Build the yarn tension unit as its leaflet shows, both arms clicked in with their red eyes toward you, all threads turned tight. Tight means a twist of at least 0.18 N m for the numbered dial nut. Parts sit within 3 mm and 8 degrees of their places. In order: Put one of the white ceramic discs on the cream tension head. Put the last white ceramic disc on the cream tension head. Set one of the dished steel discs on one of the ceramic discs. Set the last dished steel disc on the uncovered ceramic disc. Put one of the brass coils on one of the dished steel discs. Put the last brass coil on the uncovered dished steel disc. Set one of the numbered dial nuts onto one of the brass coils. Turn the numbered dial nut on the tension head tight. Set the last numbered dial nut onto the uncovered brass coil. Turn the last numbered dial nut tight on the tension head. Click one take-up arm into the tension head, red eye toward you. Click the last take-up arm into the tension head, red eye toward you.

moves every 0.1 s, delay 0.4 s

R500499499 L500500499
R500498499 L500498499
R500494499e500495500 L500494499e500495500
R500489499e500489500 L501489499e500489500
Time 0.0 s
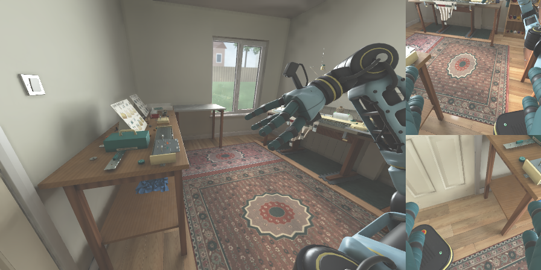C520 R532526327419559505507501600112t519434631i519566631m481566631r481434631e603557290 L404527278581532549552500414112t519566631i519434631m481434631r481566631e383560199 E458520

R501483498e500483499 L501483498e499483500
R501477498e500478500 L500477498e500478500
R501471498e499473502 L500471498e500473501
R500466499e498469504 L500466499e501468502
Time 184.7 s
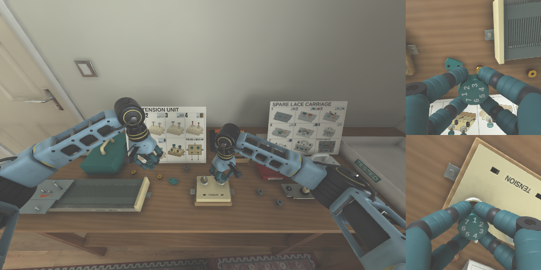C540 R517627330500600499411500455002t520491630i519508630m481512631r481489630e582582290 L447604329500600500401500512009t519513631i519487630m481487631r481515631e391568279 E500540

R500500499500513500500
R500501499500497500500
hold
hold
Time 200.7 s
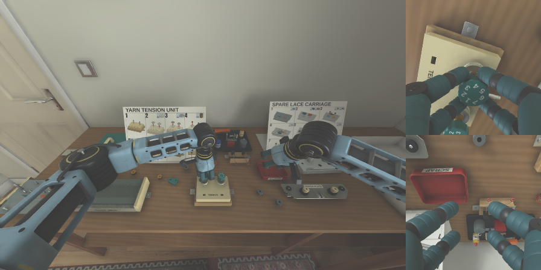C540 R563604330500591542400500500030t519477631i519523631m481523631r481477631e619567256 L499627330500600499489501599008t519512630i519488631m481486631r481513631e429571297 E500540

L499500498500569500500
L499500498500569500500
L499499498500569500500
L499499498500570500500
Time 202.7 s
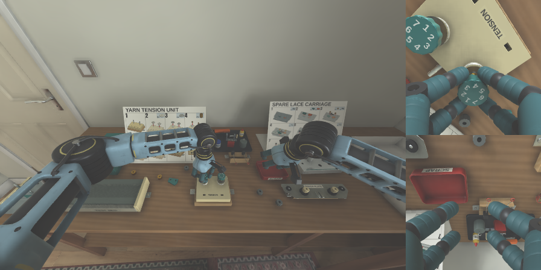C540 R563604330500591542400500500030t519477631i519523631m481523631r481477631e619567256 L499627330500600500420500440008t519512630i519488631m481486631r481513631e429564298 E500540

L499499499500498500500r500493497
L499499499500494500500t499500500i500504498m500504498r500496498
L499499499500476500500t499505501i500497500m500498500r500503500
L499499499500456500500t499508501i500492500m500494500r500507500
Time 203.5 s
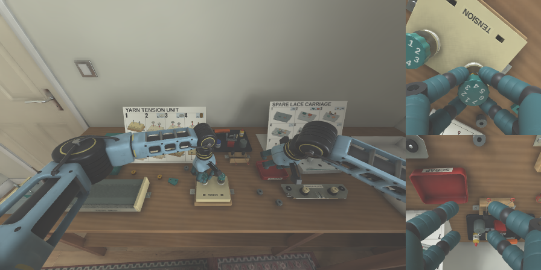C540 R563604330500591542400500500030t519477631i519523631m481523631r481477631e619567256 L499626330500600500425500434012t519515631i519486631m481485631r481514631e429564298 E500540

L499501499500431500500r500499500
L499501499500431500500
L499501499500431500500
L499500499500431500500
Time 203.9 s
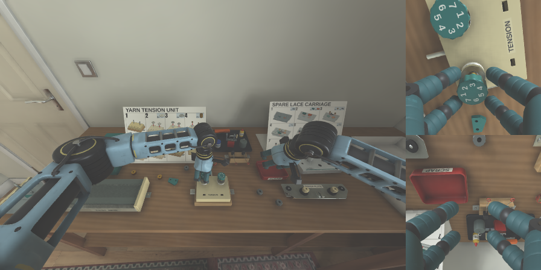C540 R563605330500591542400500500030t519477631i519523631m481523631r481477631e619567256 L499626330500600500494500400026t518521631i519479631m481479631r481521631e429565298 E500540

L499500499500431500500
L499500499500430500500
L499500499500430500500
L499501499500431500500
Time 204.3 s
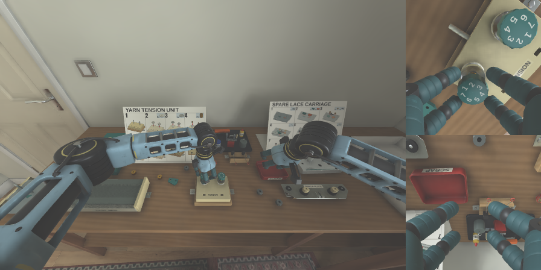C540 R563605330500591542400500500030t519477631i519523631m481523631r481477631e619567256 L499626330500600499569500428026t518521631i519479631m481479631r481521631e429566298 E500540

L499501499500431500500
L499501499500431500500
L499500499500431500500
L499500499500431500500
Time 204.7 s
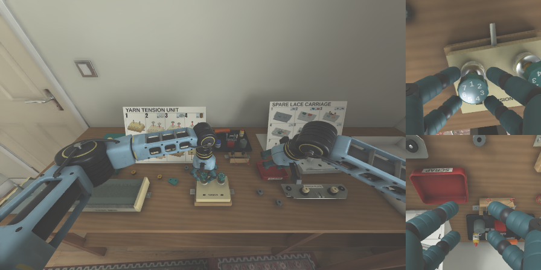C540 R563605330500591542400500500030t519477631i519523631m481523631r481477631e619567256 L499626330500600499600500503026t518521631i519479631m481479631r481520631e429567298 E500540

L499500499500431500500
L499501499500431501500
L499501499500431500500
L499501499500430500500
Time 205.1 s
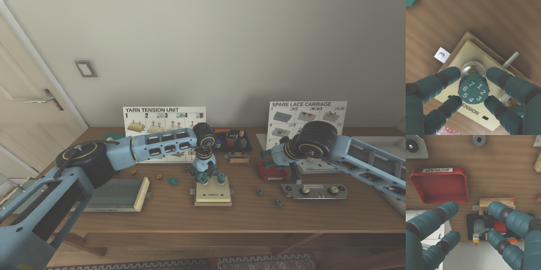C540 R563605330500591542400500500030t519477631i519523631m481523631r481477631e619567256 L499626330501600500566500575026t518521631i519479631m481479631r481520631e428569298 E500540

L499500499500430500500
L499500499500431500500
L499500499500431500500
L499501499500431499500
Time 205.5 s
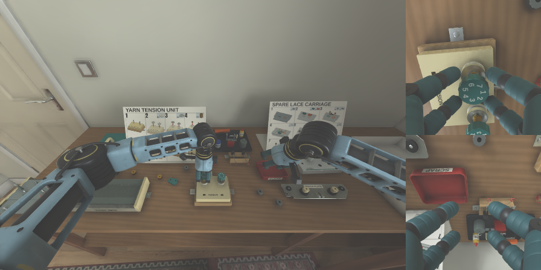C540 R563605330500591542400500500030t519477631i519523631m481523631r481477631e619567256 L499626330500600500489500599026t518521631i519479631m481479631r481520631e429570298 E500540

L499501499500431499500
L499501499500434500500
L499500499500454500500
L499501499500476500500
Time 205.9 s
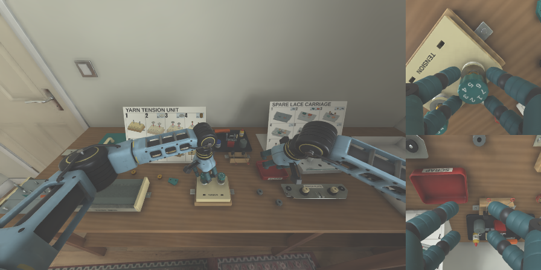C540 R563605330500591542400500500030t519477631i519523631m481523631r481477631e619567256 L499626330500600500413500550026t518521631i519479631m481479631r481520631e429572297 E500540

hold
hold
L499500499
Lt500495500i500504500m500504500r500495500
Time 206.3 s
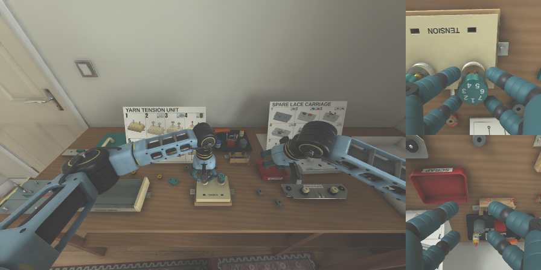C540 R563604330500591542400500500030t519477631i519523631m481523631r481477631e619567256 L498626330500600500400500494026t518521631i519479631m481479631r481520631e429574297 E500540

L499500499500501499500
L500501499500502499500t500495500m500504500r500495500
L500501499499503500500t500495500i500504500m500504500r500495500
L499501500500503500500t500495500i500504500m500504500r500495500
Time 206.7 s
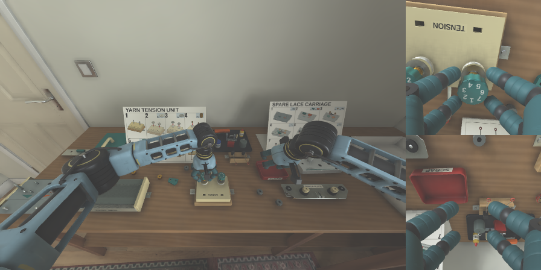C540 R563604330500591542400500500030t519477631i519523631m481523631r481477631e619567256 L498626330500600500400500491022t518518631i519481631m481481631r481518631e429574297 E500540

L499500500500503500500t500501500i500504500m500504500r500500499
L499500499500506500500t500501500i500504501m500499500r500501500
L500501499500522500500t500498499i500501500m500502499r500497499
L499501499500541500500t500493498i500505498m500506498r500491497
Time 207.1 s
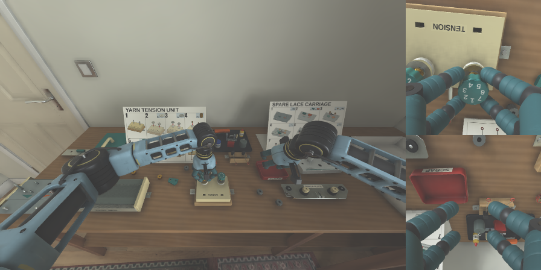C540 R563604330500591542400500500030t519477631i519523631m481523631r481477631e620567256 L499626330500600500400500494013t518514631i519485631m481484631r481514632e429574297 E500540

L499501499500557500500t500493498i500506497m500509497r500489496
L499501499500565500500i500507497
L500500499500568500500r500491497
L500500499500569500500
